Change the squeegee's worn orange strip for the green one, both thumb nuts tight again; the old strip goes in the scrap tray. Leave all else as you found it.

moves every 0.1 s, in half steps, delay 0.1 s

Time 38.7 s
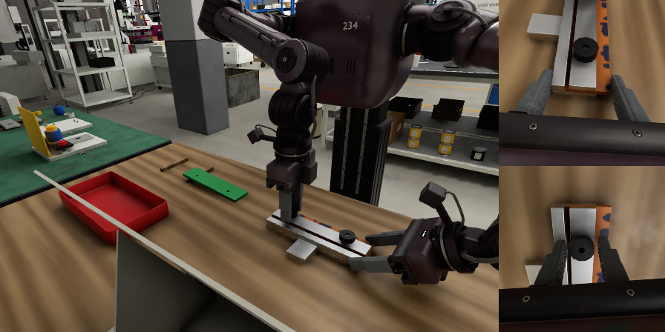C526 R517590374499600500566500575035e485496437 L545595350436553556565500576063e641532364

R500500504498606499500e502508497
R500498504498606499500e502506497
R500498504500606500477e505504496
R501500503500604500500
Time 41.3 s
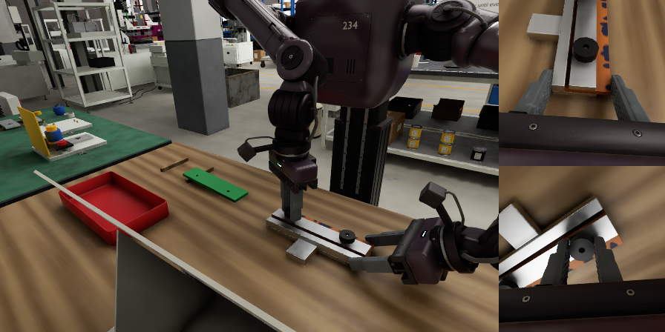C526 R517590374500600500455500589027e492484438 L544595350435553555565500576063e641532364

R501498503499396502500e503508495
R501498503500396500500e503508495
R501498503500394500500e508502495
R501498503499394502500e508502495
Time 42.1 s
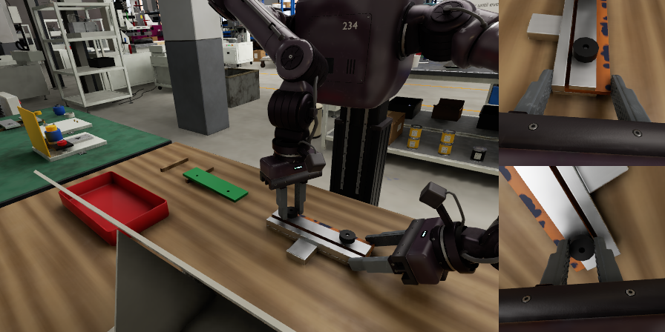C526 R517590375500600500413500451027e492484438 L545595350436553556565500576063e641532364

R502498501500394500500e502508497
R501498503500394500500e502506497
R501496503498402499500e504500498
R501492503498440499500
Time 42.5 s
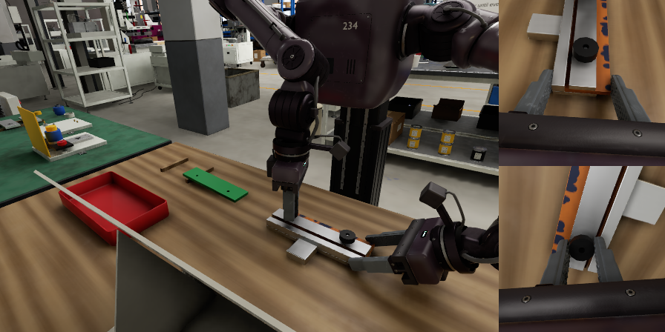C526 R517590374500600500476500403027e492484437 L545595350436553556565500576063e641532364

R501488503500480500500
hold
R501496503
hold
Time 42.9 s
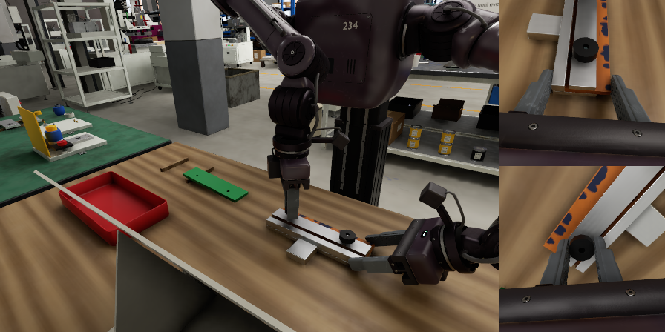C526 R517588374500600500503500400027e492483438 L545595350436553556565500576063e641532364

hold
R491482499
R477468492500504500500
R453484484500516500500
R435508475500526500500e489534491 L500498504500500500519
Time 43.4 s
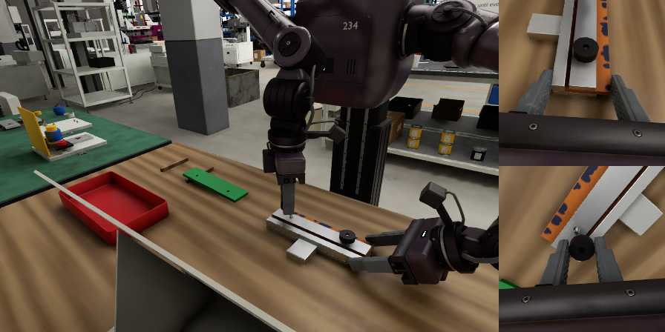C526 R514584372500600500500500400028e492481439 L545595350436553555565500576063e641532364

R429522470498530499500e488550485
R432526473499532502500e493554486
R446530480499526502500e501552484
R465532487500516500500e504546486
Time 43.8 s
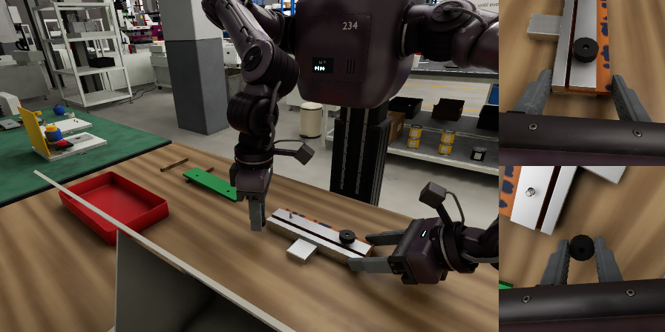C526 R499590366500600500477500403027e489490437 L544595350436553556565500576073e641532364

R482532495500510500500e503546488
R493530500499504502517e504538491
R498520503
hold
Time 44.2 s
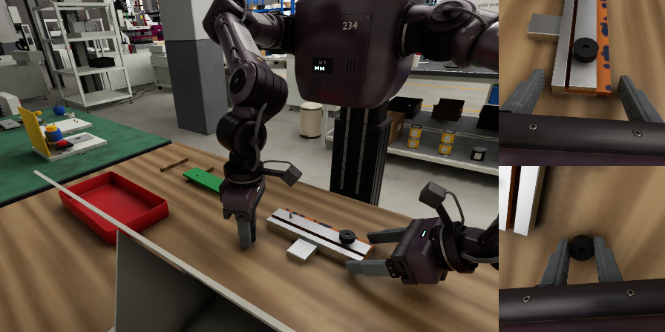C526 R495597364500600500471500404027e489498435 L544595350436553556565500576082e641532364

hold
hold
hold
hold
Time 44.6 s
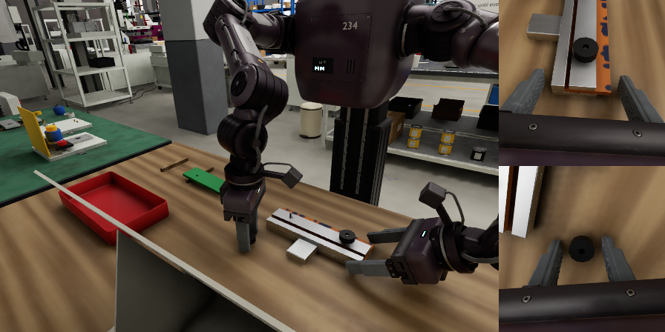C526 R495597364500600500472500404044e489499435 L544595350436553556565500576082e641532364

hold
R503478507497504493540 L500480504494500494500
R507460512493506488540 L496464507487500487462
R510462518490508482528 L495464508481500481500
R515476521487510475500 L493476510479500474500
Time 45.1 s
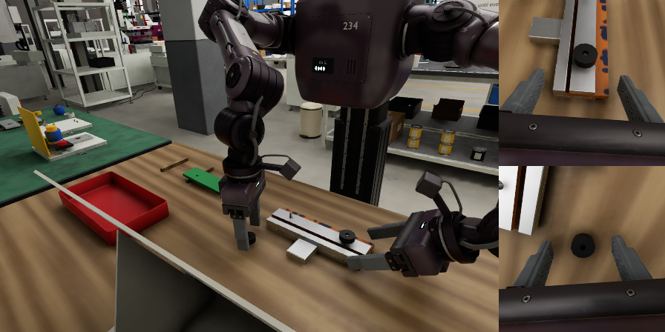C526 R496593365504600498469499405073e485496438 L544591351438558553565500576082e642530364

R517486521485512471500 L492486509477500473500
R517492521483512470500 L492492509477500473500e475486484
R517494521485512471500 L495494508475500472500e473478483
R517494521484512473500 L495494508475500472500e465470477
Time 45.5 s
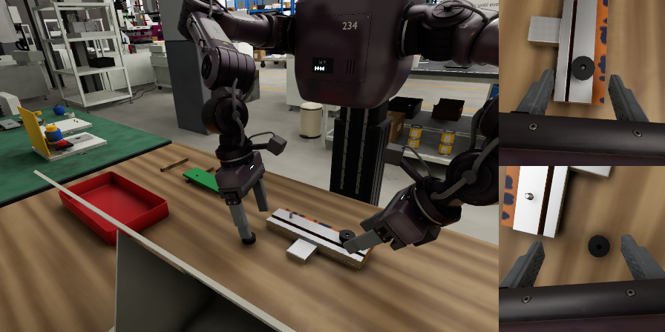C526 R499590368521597488462496408086e469497450 L543588352450575543565500576061e640526362

R517494521484512473500 L495494508477500473500e456474476
R517492521485512471500 L495492508475500472500e450474477
R516492520485512471500 L495494508475500472500e446466477
R516492520485512471500 L496494507477500473500e439464477
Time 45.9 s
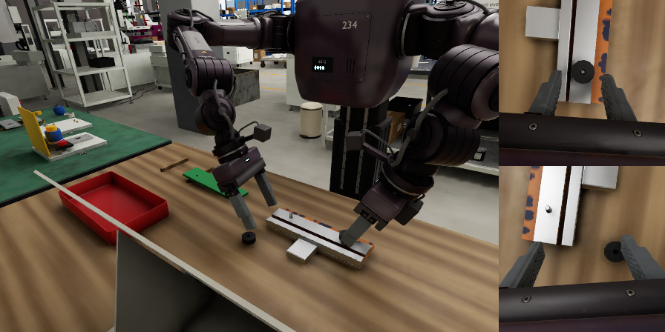C526 R503588373540587472451495413086e458504463 L541586353470592526565500576044e632520357

R516492520483512470500 L496492507478500471500e435458482
R515492521483512470500 L496492509477500473500
R515492521484512473500 L496492509479500474500e431448489
R514490519484512473500 L497494508483500479500e437440495
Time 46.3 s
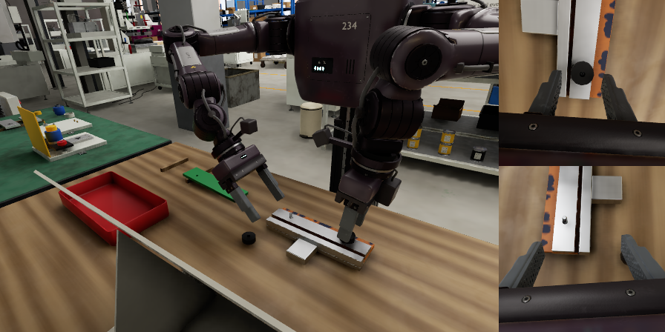C526 R507587377555572458442496418086e452513477 L540585354490599508565500576044e620512353

R512490518486510474500 L499494502489500488500e461464498
R511494516490508479500
R506494509493506488500
hold
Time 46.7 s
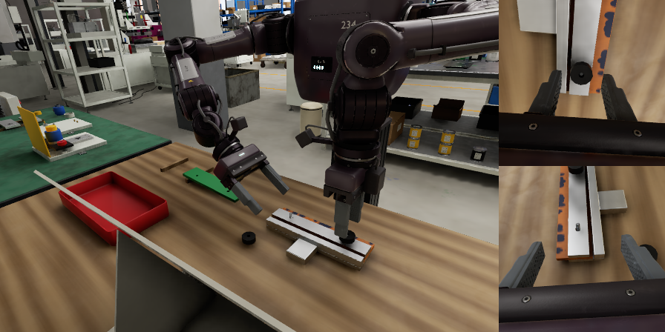C526 R509585380563557447435500424086e449520488 L540584355500600500565500576044e612503353

hold
R502500501
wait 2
R503500502
hold
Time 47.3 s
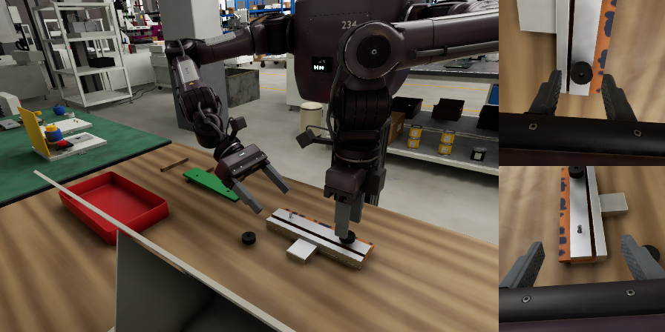C526 R510585380563555445435500424086e449521490 L540585355500600500565500576044e612503353

R502500501
hold
hold
R510516495500500500496 L502510501500500500496
R518534490 L502520501e496500500
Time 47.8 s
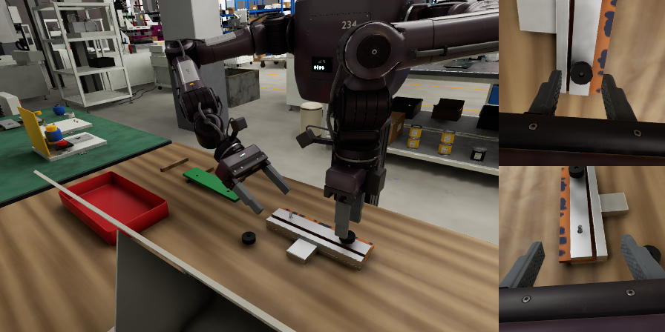C526 R510585380563555445435500424086e449521489 L540585355500600500565500576044e612503353

R514540493 L500524500e493492500
R507534497 L500520500e493494500
R502518501 L501512503499500502500
hold
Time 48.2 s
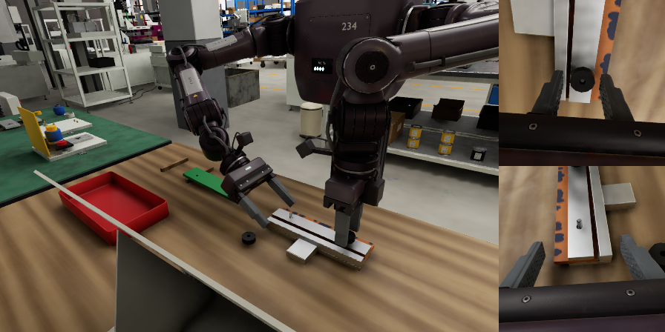C526 R512593378563555446435500424082e451526486 L540590355500600500565500576040e611503353

R501500503
R501500503
hold
hold
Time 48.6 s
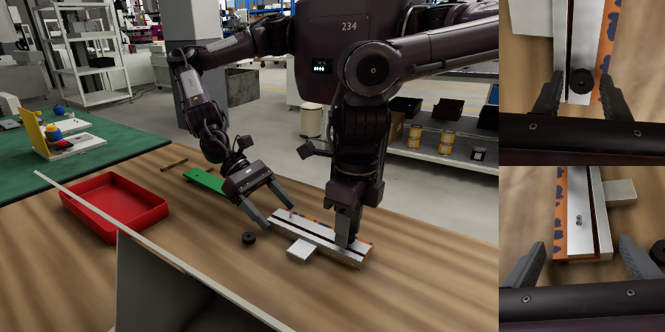C526 R512594378563555445435500424082e451526486 L540590355500600500565500576040e611503353

hold
hold
L502498501
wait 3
R501500503500500500466 L502500501500500500472
Le493494500
R502500501
R502500501
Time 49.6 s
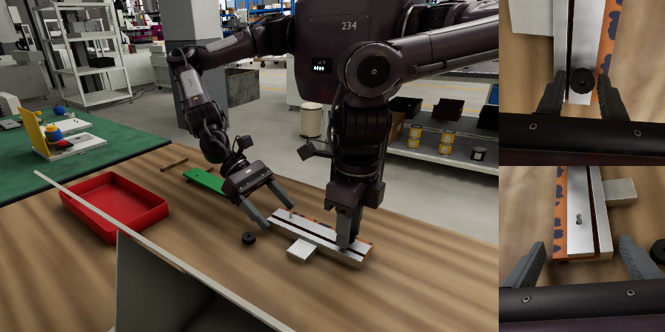C526 R512594379563555445435500424082e451526486 L540590355500600500565500576028e611502353

L501500503
L501500503500492500500e493496500
L501500503500456500500e491472503
L501500503500418500500e485468505
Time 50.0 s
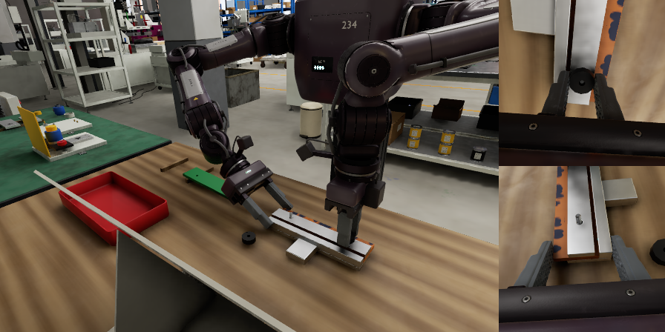C526 R512594378563555445435500424064e451526485 L540590355500600500560500580027e611502353

L501500503500400500500e488476504
L501500503500396500500e492486502
L501500503500396500500
L500500500500396500500e496502500
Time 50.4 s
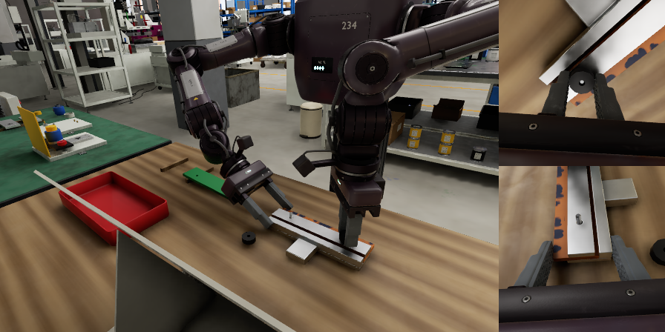C526 R512594378563555446435500424063e451526485 L540590355500600500488500599027e610496354

L500500500500396500500e493498500
L500500500500396500500
L502500501502394501500e496508500
L502500501502396501500e494496501
